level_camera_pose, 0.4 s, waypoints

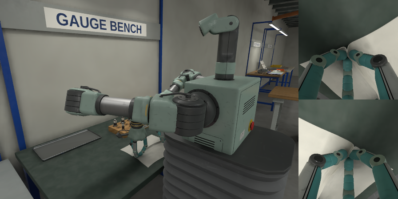R 82 497 937, 0 100 0, 72 0 -69, 4, tips 0 -11 147, 8 6 146, -8 6 147. L -59 496 789, 0 100 1, -73 -1 69, 5, tips 0 10 147, 9 -6 147, -8 -6 147. Base. Camera 1372, 0 26 97, 100 0 0
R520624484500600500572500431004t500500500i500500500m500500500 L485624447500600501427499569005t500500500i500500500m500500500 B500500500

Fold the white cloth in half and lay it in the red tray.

R521623484500600500572500431000t500508497i501499500m499499500 L486623447501600500427500569000t500492497i500501500m500501500
